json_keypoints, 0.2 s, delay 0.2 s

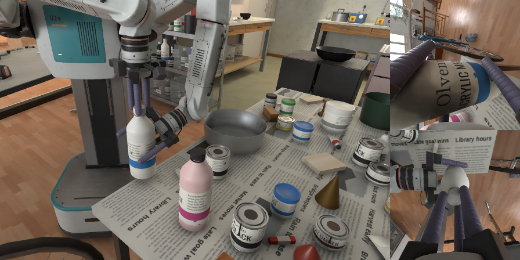R 499 251 879, 0 0 -100, 100 -1 0, 32. L 498 222 740, 47 -80 -37, -60 3 -80, 107. Camera 1130 317 1157, -87 12 -48, 12 99 5
{"right": {"points": [499.9, 251.5, 999.4, 473.5, 251.3, 879.5, 525.4, 251.0, 879.4]}, "left": {"points": [442.0, 318.3, 785.1, 459.9, 223.9, 689.1, 535.8, 220.2, 791.2]}}

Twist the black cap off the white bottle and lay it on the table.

{"right": {"points": [499.1, 251.1, 998.3, 491.3, 244.6, 878.3, 507.0, 257.0, 878.3]}, "left": {"points": [442.1, 318.6, 786.4, 462.7, 224.0, 694.2, 532.9, 220.5, 788.9]}}
